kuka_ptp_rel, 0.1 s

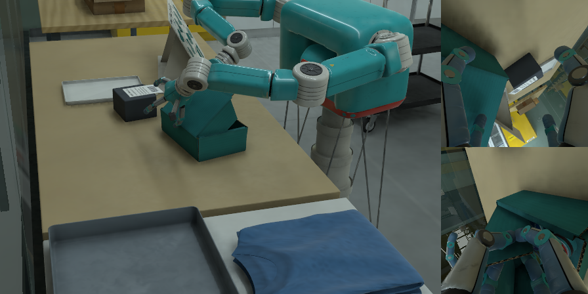R joints 90 46 -88 127 -150 82 161, 499 -88 912, 80 13 -58, -43 80 -42, 0, tips 0 -5 121, 8 0 122, 0 8 121, -9 0 122. L joints 83 28 -62 52 -65 59 43, 630 -1 928, 11 -74 -67, 98 20 -5, 119, tips 0 66 123, 66 0 123, 0 -66 123, -66 0 123. Torso joints 358. Base. Camera 1275 1531 1629, -42 -79 -45, -89 46 2

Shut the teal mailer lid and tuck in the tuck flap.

R: GRIP(0.0)
L: PTP_REL {A1 -0.26, A2 0.04, A3 -0.10, A4 0.33, A5 -0.11, A6 -0.28, A7 0.06}
L: GRIP(119.4)
